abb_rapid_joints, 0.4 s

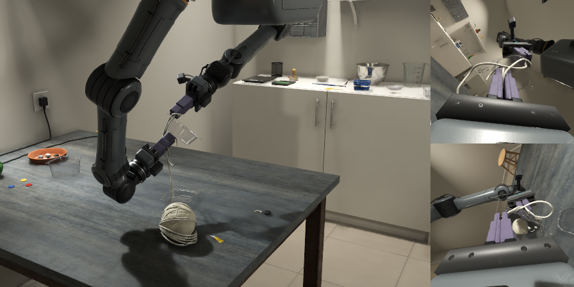R joints 42 50 -101 122 0 -7 -80, 275 32 292, 15 90 -42, 40 -44 -81, 3. L joints 27 26 -88 52 -20 94 -116, 288 53 213, -19 -86 47, -52 50 70, 8. Torso joints 608. Base. Camera -529 1090 592, 51 -81 -29, -85 -53 -2
T_ROB_R: MoveAbsJ [42.5,50.0,-100.8,122.5,-0.3,-7.3,-79.8], vmax, fine, tool0;
T_ROB_R: g_MoveTo 3.3;
T_ROB_L: MoveAbsJ [27.5,25.5,-87.6,52.1,-20.1,94.1,-115.9], vmax, fine, tool0;
T_ROB_L: g_MoveTo 7.6;
Set_torso [608.2];
Set_base [0.0,0.0,0.0];

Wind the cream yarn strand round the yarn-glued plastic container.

T_ROB_R: g_MoveTo 5.7;
T_ROB_L: g_MoveTo 5.2;
